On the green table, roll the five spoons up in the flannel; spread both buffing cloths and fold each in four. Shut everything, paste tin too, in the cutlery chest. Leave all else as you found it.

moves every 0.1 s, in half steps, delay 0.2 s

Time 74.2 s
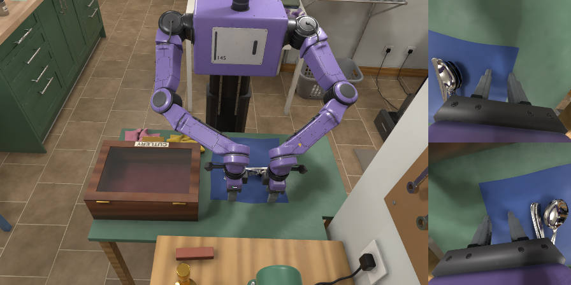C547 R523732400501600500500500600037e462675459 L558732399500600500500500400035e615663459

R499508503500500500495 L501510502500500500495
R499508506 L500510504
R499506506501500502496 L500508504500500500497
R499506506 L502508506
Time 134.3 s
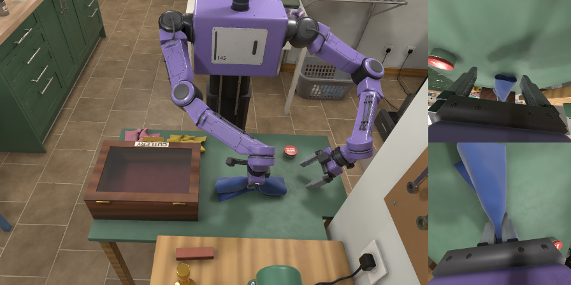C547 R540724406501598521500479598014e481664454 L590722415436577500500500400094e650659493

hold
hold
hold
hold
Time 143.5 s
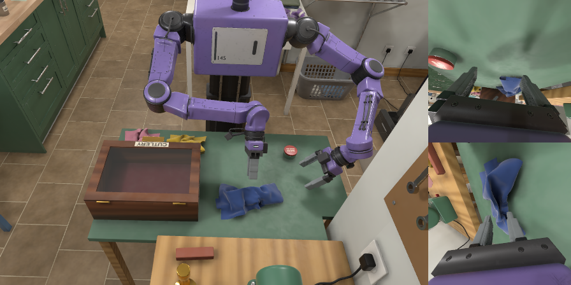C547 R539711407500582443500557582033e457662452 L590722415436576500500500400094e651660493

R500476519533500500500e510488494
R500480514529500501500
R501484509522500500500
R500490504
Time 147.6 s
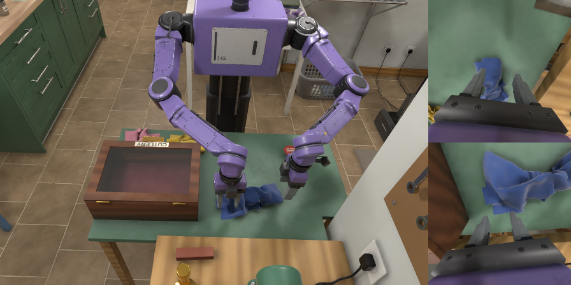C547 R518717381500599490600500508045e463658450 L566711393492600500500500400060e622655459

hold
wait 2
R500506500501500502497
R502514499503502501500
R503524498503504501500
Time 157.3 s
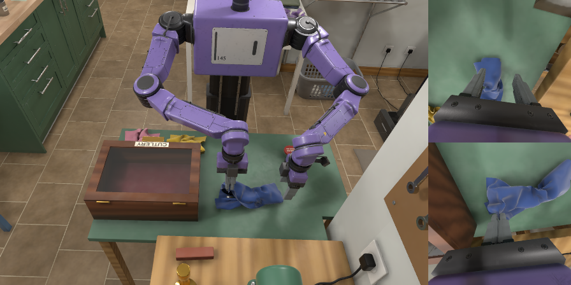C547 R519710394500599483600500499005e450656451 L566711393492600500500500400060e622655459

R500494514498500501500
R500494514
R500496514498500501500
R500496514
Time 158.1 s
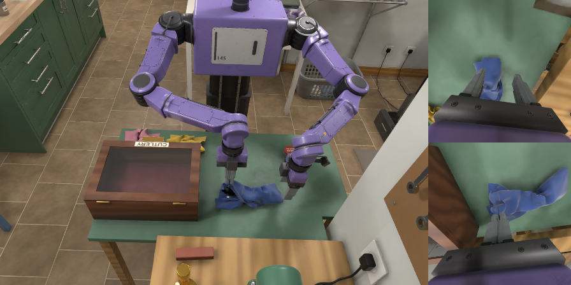C547 R519708399500598481600500499005e446655452 L566711393492600500500500400060e622655459

R501496516498500501500
R500496514
R500498514
R499498510497500499500
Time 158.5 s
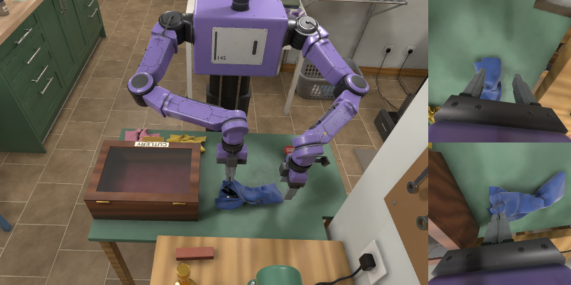C547 R519708401500598481600500499005e445656452 L566711393492600500500500400060e622655459

hold
hold
R501500502500500500500
hold
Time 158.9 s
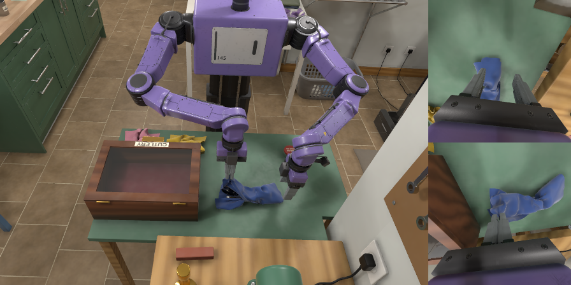C547 R519708402500598479600500500005e444656453 L566711393492600500500500400060e622655459

hold
R501498502
R502498506
R502496511
R502496515
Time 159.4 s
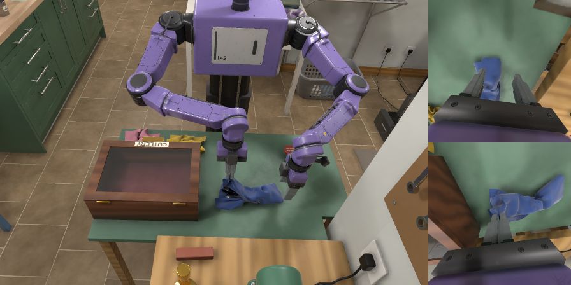C547 R519708403500598480600500500005e444656452 L566711393492600500500500400060e622655459

R502496515
R504496517
R502496515
R502496515
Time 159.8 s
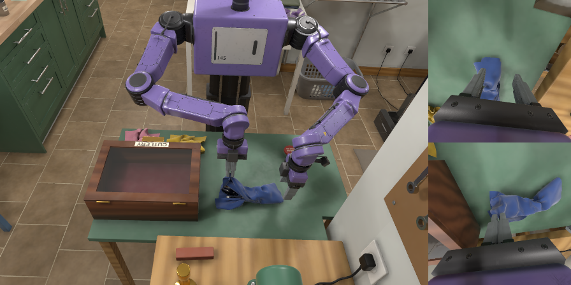C547 R520707405500598479600500500005e444655453 L566711393492600500500500400060e622655459

R502496515
R504498517e498504501
R504498517e498504501
R505498516e497504502
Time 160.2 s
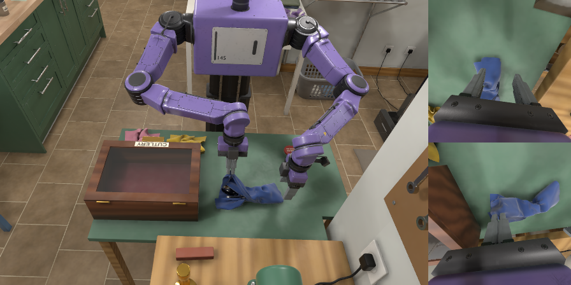C547 R520706407500598479600500500005e443655453 L566711393492600500500500400060e622655459

R505498516e498502501
R504498514
R502498515
R502498515
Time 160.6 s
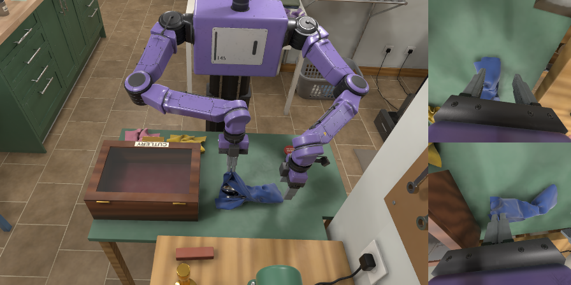C547 R521706410500598480600500499005e443655453 L566711393492600500500500400060e622655459

R504498517
R504500517
R504500517
R502500515
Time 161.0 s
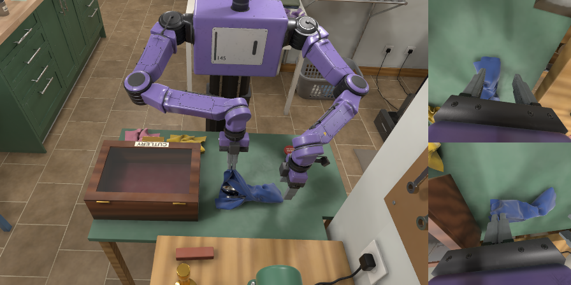C547 R521706412500598480600500499005e442655453 L566711393492600500500500400060e622655459

R504498514
R502498515
R504500517
R504500517
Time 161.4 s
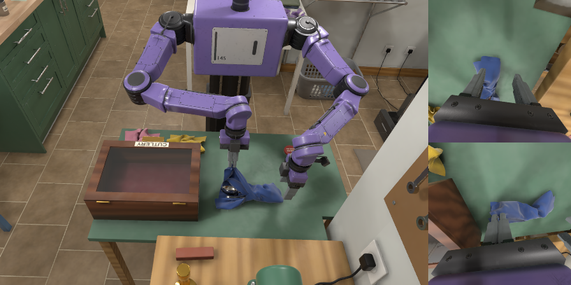C547 R522706415500598479600500499005e442654453 L566711393492600500500500400060e622655459

R504500517e501506502
R502500515
R504500517
R502502515
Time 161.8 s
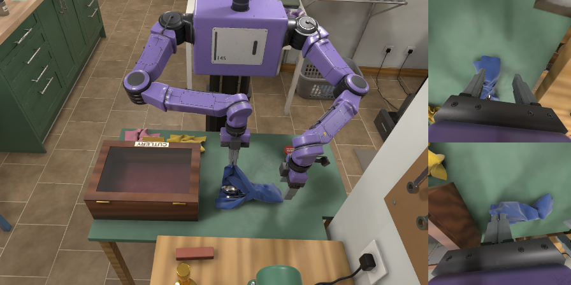C547 R522706417500598480600500499005e442655453 L566711393492600500500500400060e622655459

R502502515
R502504515
R502502515
R504502517
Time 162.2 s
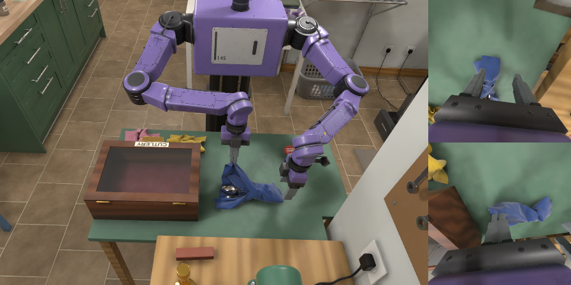C547 R523706419500598479600500499003e442655453 L566711393492600500500500400060e622655459

R502502515500500500490
R502504515
R502504515
R502504515
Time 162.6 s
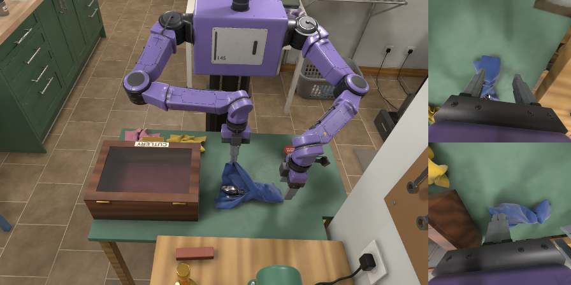C547 R523707422500598479600500499002e442655453 L566711393492600500500500400060e622655459

R504504517
R502506515
R504506514e501508502
R504506514e499510503
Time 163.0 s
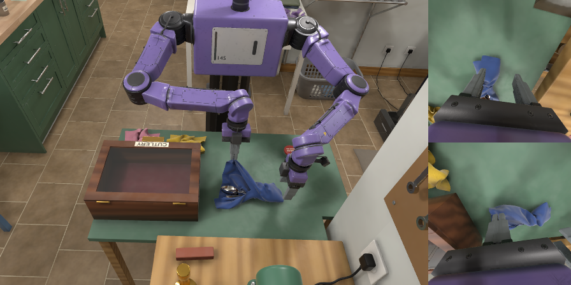C547 R524708424500598479600500499002e442655453 L566711393492600500500500400060e622655459

R504506514
R502506515
R502506515
R502506515
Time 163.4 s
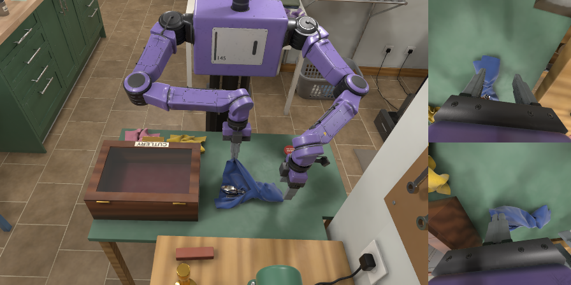C547 R524709426500598479600500500002e442656453 L566711393492600500500500400060e622655459

R501506513
R502504511
hold
hold
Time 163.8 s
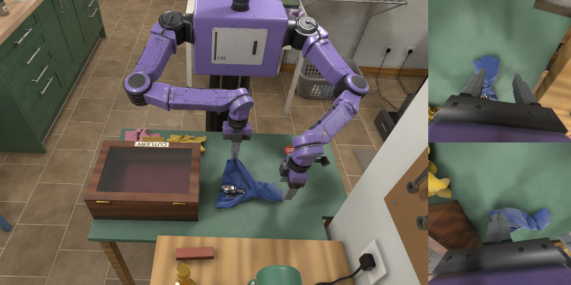C547 R525710428500598479600500499002e442656454 L566711393492600500500500400060e622655459

hold
hold
hold
hold
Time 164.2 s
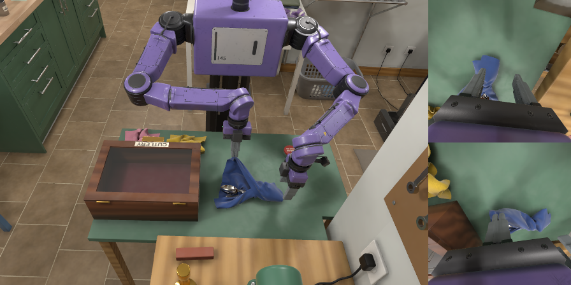C547 R525710429500598480600500499002e442656454 L566711393492600500500500400060e622655459

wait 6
R501498497
R501494494
R501492490503500501500
R501490490
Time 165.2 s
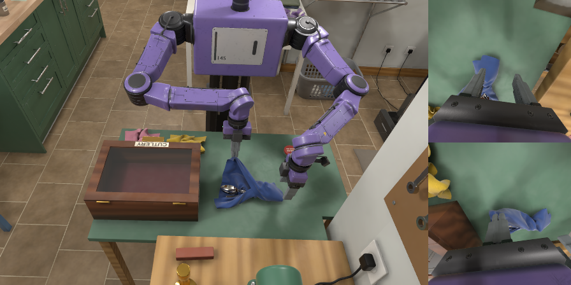C547 R525710429500598480600500499002e442656453 L566711393492600500500500400060e622655459

R502490489
R502490489503498501500
R502490489
R502488489504500500500
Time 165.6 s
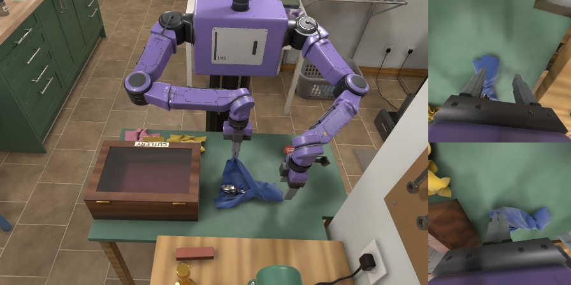C547 R525708427500598481600500499002e443655453 L566711393492600500500500400060e622655459

R502488489e506500498
R502490489
R502490489503500501500
R501490490503500501500
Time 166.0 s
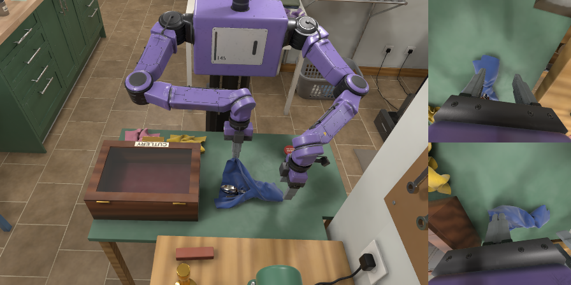C547 R525706425500598483600500500002e444654452 L566711393492600500500500400060e622655459

R501490487
R501490490504500500500
R502490489
R502490489
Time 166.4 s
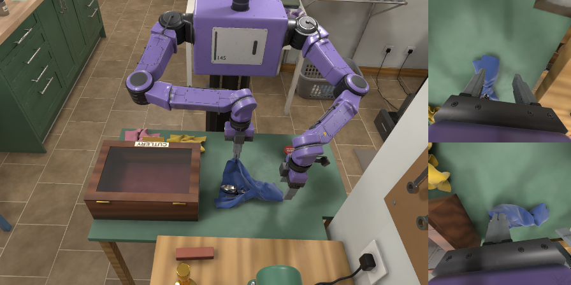C547 R526705423499599484600500500002e444654452 L566711393492600500500500400060e622655459

R502490489
R502490489503500501500
R502488489
R502488489504500500500
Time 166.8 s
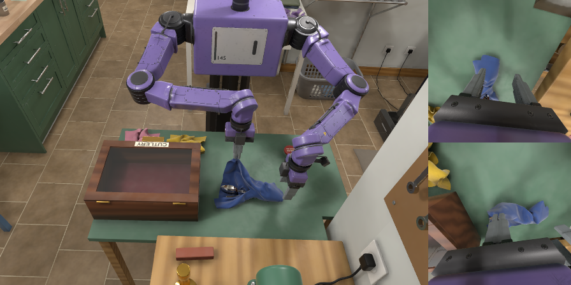C547 R526703422500599486600500500002e445652451 L566711393492600500500500400060e622655459

R501490490
R501490490
R501490490503500501500
R502490489
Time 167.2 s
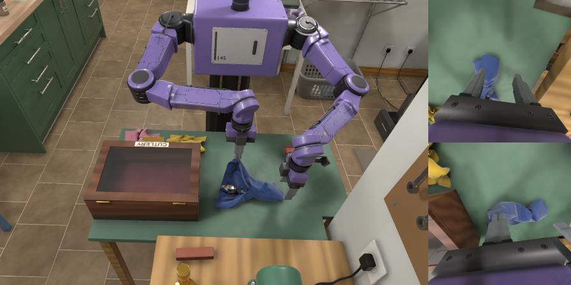C547 R526702420500599488600500500002e446651451 L566711393492600500500500400060e622655459

R502490489504500500500e508500497
R502490489e506502498
R502488489
R501488490
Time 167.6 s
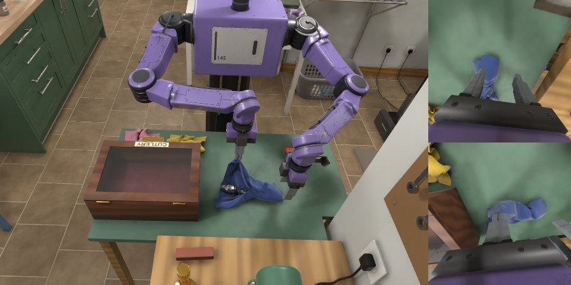C547 R527700418500599489600500500002e447651450 L566711393492600500500500400060e622655459

R502488489
R502490489503500501500
R502490489
R502490489
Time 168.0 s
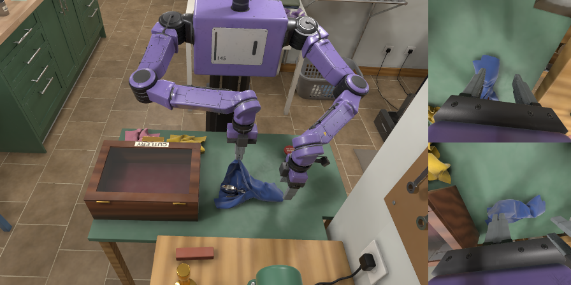C547 R527698416500599490600500500002e448650450 L566711393492600500500500400060e622655459

R501488490
R501488490
R502488489
R502490489
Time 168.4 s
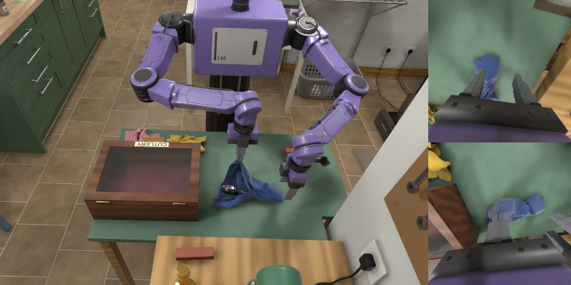C547 R527697415500600491600500500002e449649449 L566711392492600500500500400060e622655459

R502490489
R502488489
R502488489
R502488489
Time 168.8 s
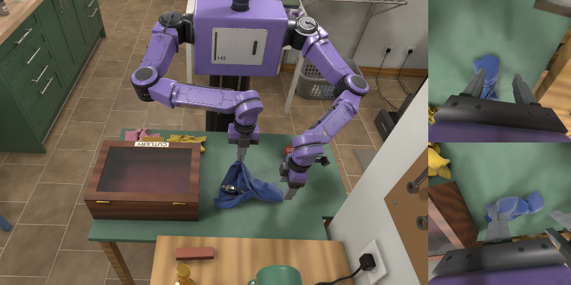C547 R528695413500600491600500500002e450647449 L566711393492600500500500400060e622655459

R501490490
R501488490e504500500
R502488489
R502488489
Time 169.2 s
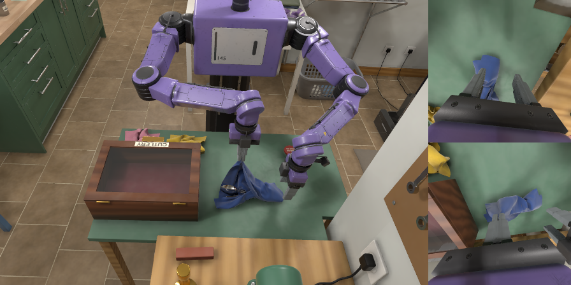C547 R528693411500600491600500500002e451646449 L566711393492600500500500400060e622655459

R502488489
R502488489
R502488489
R502488489
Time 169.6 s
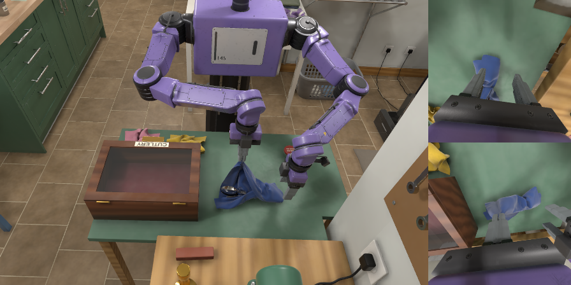C547 R528692409500600491600500500002e453646448 L566711393492600500500500400060e622655459

R501488490
R501488490
R501488490
R504488491
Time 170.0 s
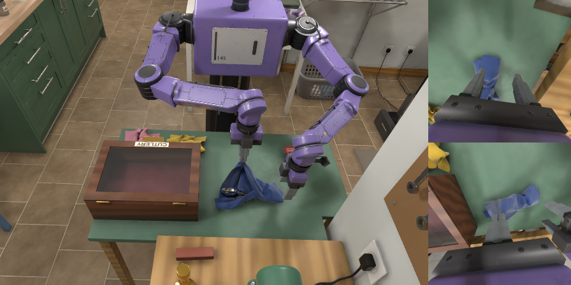C547 R529690408500600491600500500002e453645448 L566711393492600500500500400060e622655459

R504488491
R504488491
R502488489
R501488490
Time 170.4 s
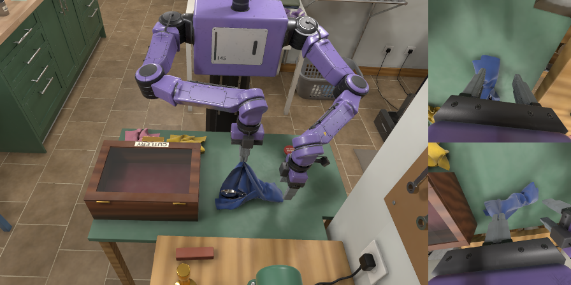C547 R529688406500600491600500500002e455643448 L566711393492600500500500400060e622655459

R501488490
hold
hold
hold
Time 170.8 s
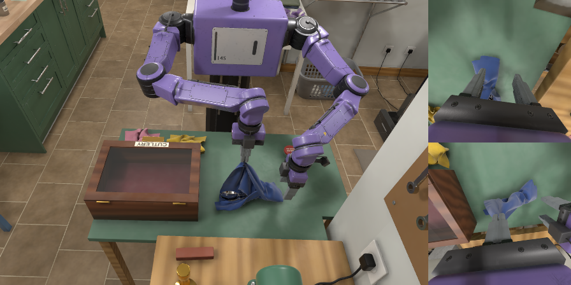C547 R529686404500600491600500500002e456642447 L566711393492600500500500400060e622655459

hold
R500498500
hold
hold
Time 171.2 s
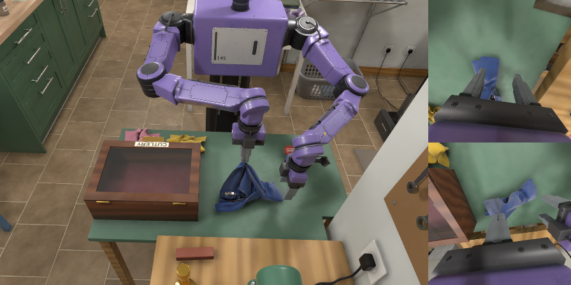C547 R529686404500600491600500500002e456642447 L566711393492600500500500400060e622655459

hold
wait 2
L498500501500500500494
R499504506e497512502 L496502500
R496510512497500499500 L492504503501500497489
